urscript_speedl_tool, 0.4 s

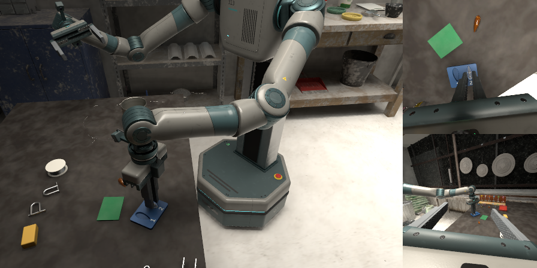R -401 330 910, 56 7 -82, -81 22 -54, 128. L -138 612 488, 0 100 -1, 41 1 91, 13. Camera 638, 0 61 79, 100 0 0

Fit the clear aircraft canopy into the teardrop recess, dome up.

speedl(in_tool([0.000, 0.000, 0.000, 0.00, 0.00, 0.00]), a=5) # right
rq_move(0) # right
speedl(in_tool([0.001, -0.005, -0.036, 0.00, -0.01, -0.75]), a=5) # left
rq_move(238) # left
